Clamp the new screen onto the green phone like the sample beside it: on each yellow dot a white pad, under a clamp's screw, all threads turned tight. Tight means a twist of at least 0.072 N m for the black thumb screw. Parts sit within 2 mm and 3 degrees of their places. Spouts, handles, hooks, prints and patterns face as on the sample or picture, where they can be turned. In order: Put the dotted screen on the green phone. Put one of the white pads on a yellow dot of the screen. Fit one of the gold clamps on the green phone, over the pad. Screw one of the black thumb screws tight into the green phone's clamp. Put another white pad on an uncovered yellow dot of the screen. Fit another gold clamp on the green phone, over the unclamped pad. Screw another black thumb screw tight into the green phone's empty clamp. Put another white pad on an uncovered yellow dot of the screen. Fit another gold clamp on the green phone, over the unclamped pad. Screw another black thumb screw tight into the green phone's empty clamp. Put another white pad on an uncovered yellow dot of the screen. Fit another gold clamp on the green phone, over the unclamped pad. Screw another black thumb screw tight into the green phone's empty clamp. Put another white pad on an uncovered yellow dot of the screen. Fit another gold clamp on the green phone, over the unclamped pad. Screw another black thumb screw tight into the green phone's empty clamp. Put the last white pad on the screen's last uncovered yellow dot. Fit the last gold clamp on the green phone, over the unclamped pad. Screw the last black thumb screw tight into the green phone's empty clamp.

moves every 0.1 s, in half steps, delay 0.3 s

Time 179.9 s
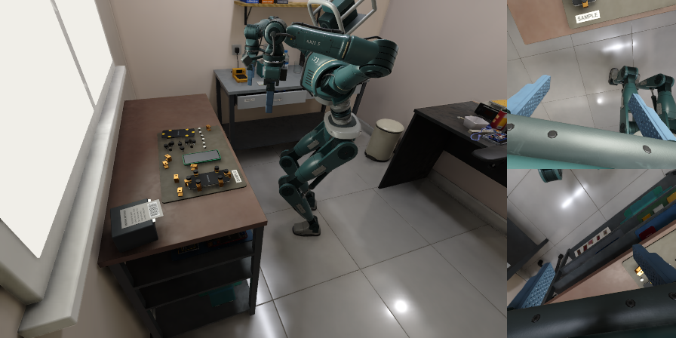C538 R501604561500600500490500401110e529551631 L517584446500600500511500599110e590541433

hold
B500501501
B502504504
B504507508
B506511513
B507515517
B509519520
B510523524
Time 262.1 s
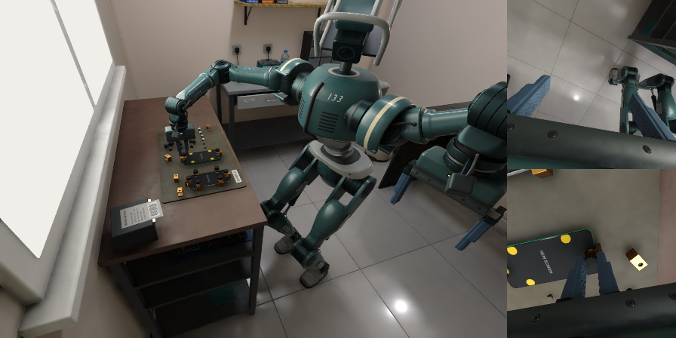C538 R432652463500600500403500478016e468583527 L582584322500600500446500584110e647541357

R500514503501624498500
R500514503501626498500
R500514503500624500500
R500514503500624500500
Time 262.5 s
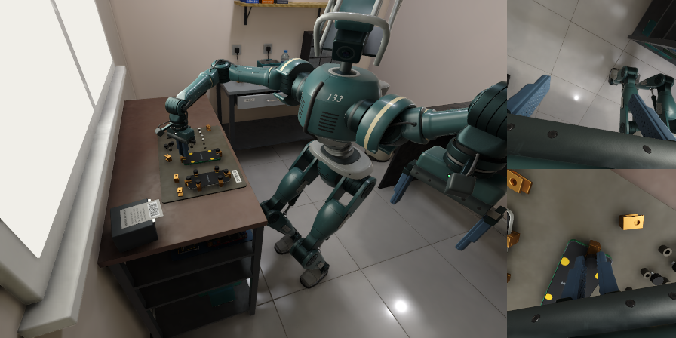C538 R432652463500600500422499562016e468582527 L582584322500600500446500584110e647541357

R500514503501624498500
R500514503501624498500e498498496
R500514503500624500500
R500514503498626499500
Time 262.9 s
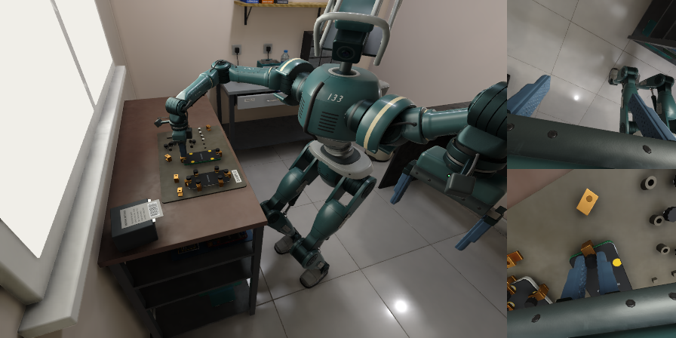C538 R432652463499600501500499600016e468583527 L582584322500600500446500584110e647541357

R502514504500624497500
R502514504501622498500
R503514503501606498500
R500514503501586498500
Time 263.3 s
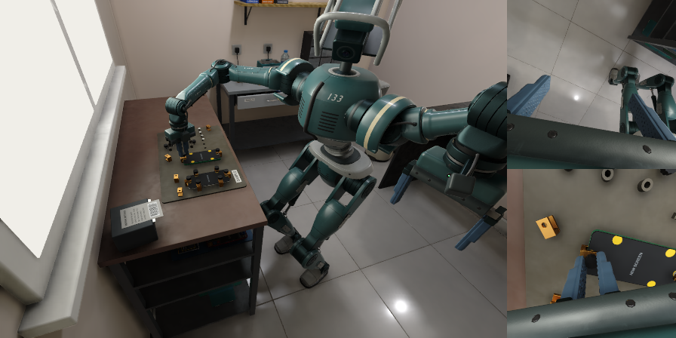C538 R432652463500600501578500562016e468582527 L582584322500600500446500584110e647541357

R500514503500552497500
R502512501
R502508501500510500500
R501502498500510500500
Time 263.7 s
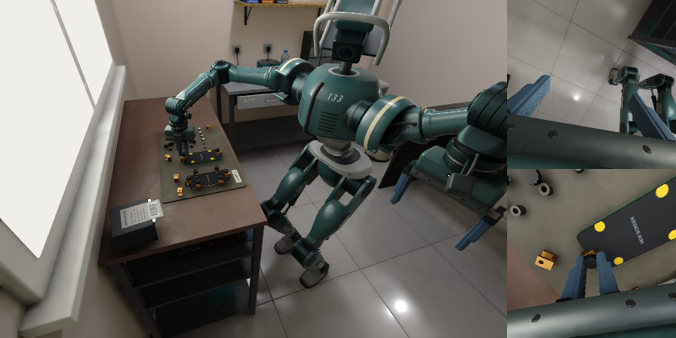C538 R432652463500600501600500498016e468583527 L582584322500600500446500584110e647541357

R500500497501508498500
R500500497501504498510
R500500500500500500508
hold
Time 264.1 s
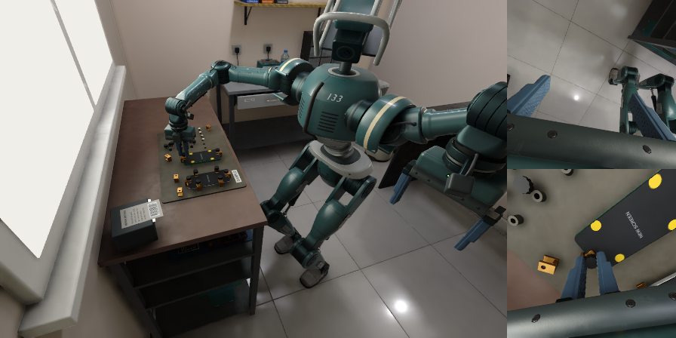C538 R432652463500600501599500490016e468583527 L582584322500600500446500584110e647541357

hold
hold
R500496500e498492499
R500490500500500497500
